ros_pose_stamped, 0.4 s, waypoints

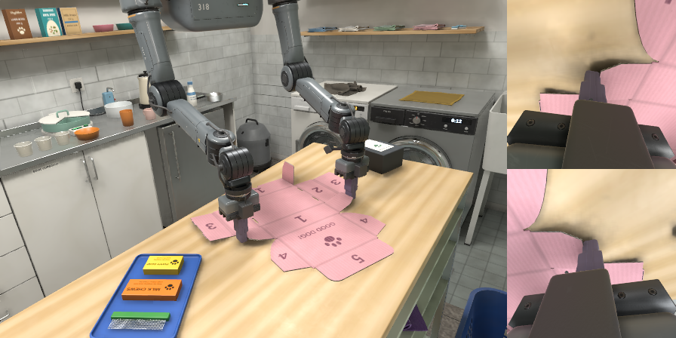R 453 -189 20, -1 0 -100, 0 -100 0, 0. L 455 198 21, 0 0 -100, 0 -100 0, 0. Base. Camera 1169 -541 559, -80 45 -40, 51 86 -6
right_pose: {position: {x: 0.4531, y: -0.1895, z: 0.0202}, orientation: {x: 1.000, y: 0.001, z: -0.003, w: 0.002}}
right_gripper: {position: 0.0000}
left_pose: {position: {x: 0.4547, y: 0.1976, z: 0.0213}, orientation: {x: -1.000, y: 0.000, z: 0.001, w: 0.002}}
left_gripper: {position: 0.0000}
base: {forward: 0.0000, left: 0.0000, turn_left: 0.000}

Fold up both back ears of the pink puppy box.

right_pose: {position: {x: 0.4529, y: -0.1652, z: 0.0529}, orientation: {x: 1.000, y: 0.003, z: -0.003, w: 0.001}}
left_pose: {position: {x: 0.4542, y: 0.1731, z: 0.0544}, orientation: {x: -1.000, y: 0.000, z: 0.000, w: 0.000}}
base: {forward: 0.0000, left: 0.0001, turn_left: 0.000}
